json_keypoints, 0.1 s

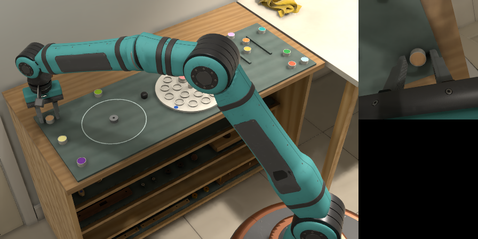R 655 651 30, 0 0 -100, 0 100 0, 40. Camera -590 687 1123, 68 -26 -69, -38 -93 -2
{"arm": {"points": [655.0, 650.7, 149.9, 655.1, 620.8, 29.8, 655.1, 681.0, 29.9]}}

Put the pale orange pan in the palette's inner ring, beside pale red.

{"arm": {"points": [655.1, 650.7, 149.2, 655.0, 631.1, 29.2, 655.0, 670.4, 29.2]}}
